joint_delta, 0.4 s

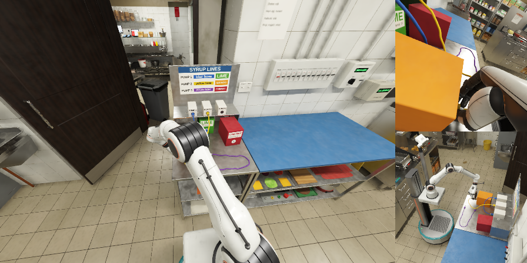R joints -29 45 82 -60 92 126, 639 159 58, 18 -5 -98, -28 -96 0, 13, tips 19 49 177, 34 83 178, 9 84 178, -14 60 82, -31 58 75. Torso joints 578. Base. Camera 26 146 795, 76 -10 -64, -14 -99 0

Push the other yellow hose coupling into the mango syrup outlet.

R494467563483414502516t502493500i500508500m500507500r500497511l501497510 B500500500
